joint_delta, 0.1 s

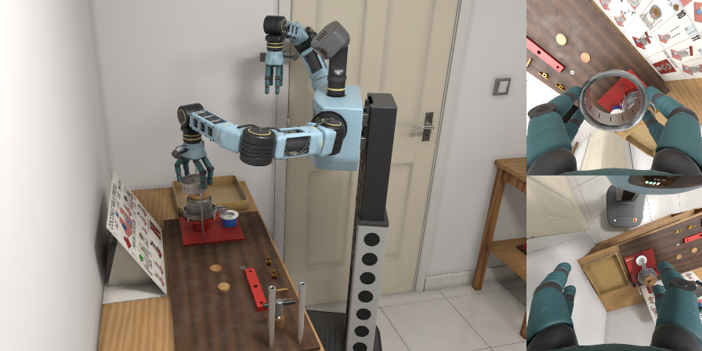R joints 151 43 -98 113 -35 103 163, 281 -130 526, 0 0 -100, 0 100 0, 112, tips 19 -66 131, 19 66 131, -19 66 131, -19 -66 131. L joints 100 51 -93 96 -84 94 18, 500 242 295, 0 0 -100, 89 -45 0, 81, tips 19 48 131, 19 -50 131, -19 -49 131, -19 47 132. Torso joints 776. Base. Camera 87 1698 967, 11 -91 -40, -99 -13 1

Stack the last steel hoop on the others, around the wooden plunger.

R500501500501500500500500 L518371508429525513570485t500488500i500518500m500519500r500483500 B500500500
